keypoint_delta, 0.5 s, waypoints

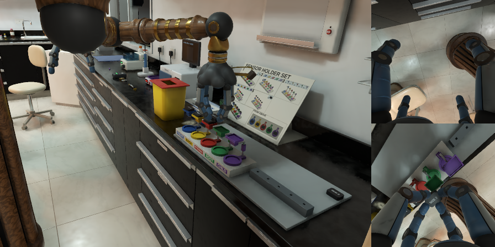R 110 322 853, 3 100 3, -87 4 -49, 24, tips 0 -22 178, 29 0 178, 0 22 178, -27 0 179. L -486 242 1184, 0 100 0, 90 0 -45, 195, tips 0 110 179, 110 0 179, 0 -110 179, -110 0 179. Base. Camera 506, 1 39 92, 100 -4 0

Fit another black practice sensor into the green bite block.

R505504498487500493514499508t500506497i491499496m499490495r510500496 B500500500
